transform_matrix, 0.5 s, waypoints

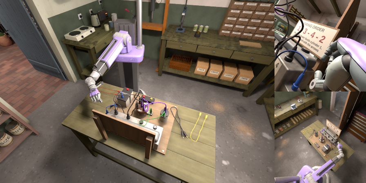R 727 -42 999, 55 48 -69, 63 30 71, 11, tips 17 26 104, 18 69 105, 6 36 86, -9 31 78, -18 32 70. Base. Camera 1299 324 1762, -68 -10 -72, -12 99 -2
matrix: -0.549 0.634 0.545 0.727 0.824 0.302 0.480 -0.042 0.139 0.713 -0.688 0.999; gripper: 0.011; thumb: 0.017 0.026 0.104; index: 0.018 0.069 0.105; middle: 0.006 0.036 0.086; ring: -0.009 0.031 0.078; little: -0.018 0.032 0.070
base: 0.000 0.000 0.000

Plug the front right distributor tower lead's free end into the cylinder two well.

matrix: -0.893 0.263 0.366 0.712 0.437 0.707 0.556 -0.041 -0.112 0.657 -0.746 0.986; thumb: 0.017 0.027 0.104; index: 0.017 0.069 0.105; middle: 0.006 0.037 0.087; ring: -0.009 0.031 0.077; little: -0.018 0.033 0.071
